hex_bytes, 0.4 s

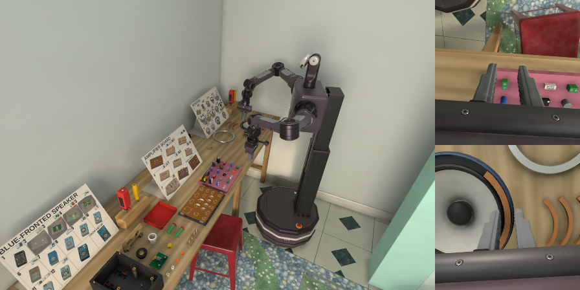R 229 1043 1893, -11 97 -21, -87 1 49, 17. L 239 1034 1359, 0 100 0, -46 0 -89, 26. Base. Camera 1964, 2 57 82, 100 -3 0

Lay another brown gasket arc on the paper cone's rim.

67CA9481F7FC65D79AD81800800800800800800C2D800800800
